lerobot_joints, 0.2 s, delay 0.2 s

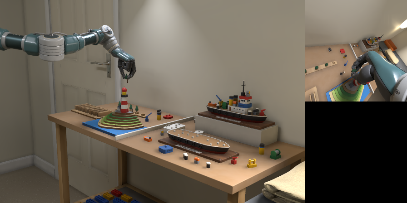R joints 62 72 -53 79 46 -83 70, 552 -578 1020, 2 1 -100, 40 -91 0, 7, tips 15 34 124, 23 55 125, 6 56 125, -10 43 56, -22 42 51. Torso joints 723. Base. Camera -860 -1632 1279, 82 53 -21, 54 -84 0
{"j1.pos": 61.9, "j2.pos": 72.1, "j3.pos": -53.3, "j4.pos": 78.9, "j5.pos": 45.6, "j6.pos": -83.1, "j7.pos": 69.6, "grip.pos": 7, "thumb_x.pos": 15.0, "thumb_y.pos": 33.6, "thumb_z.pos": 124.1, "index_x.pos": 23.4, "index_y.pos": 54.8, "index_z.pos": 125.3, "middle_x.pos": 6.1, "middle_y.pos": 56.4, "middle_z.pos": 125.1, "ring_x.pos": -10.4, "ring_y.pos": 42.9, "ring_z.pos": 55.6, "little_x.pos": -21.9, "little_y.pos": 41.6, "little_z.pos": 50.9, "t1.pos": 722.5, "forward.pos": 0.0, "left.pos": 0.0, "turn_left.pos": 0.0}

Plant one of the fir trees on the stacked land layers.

{"j1.pos": 60.1, "j2.pos": 80.9, "j3.pos": -50.7, "j4.pos": 93.1, "j5.pos": 48.6, "j6.pos": -99.1, "j7.pos": 87.3, "grip.pos": 0, "thumb_x.pos": 16.2, "thumb_y.pos": 46.5, "thumb_z.pos": 120.1, "index_x.pos": 21.8, "index_y.pos": 47.6, "index_z.pos": 122.7, "middle_x.pos": 5.5, "middle_y.pos": 49.4, "middle_z.pos": 121.7, "ring_x.pos": -10.7, "ring_y.pos": 43.3, "ring_z.pos": 55.4, "little_x.pos": -21.5, "little_y.pos": 41.5, "little_z.pos": 50.9, "t1.pos": 722.5, "forward.pos": 0.0, "left.pos": -0.2, "turn_left.pos": 0.0}
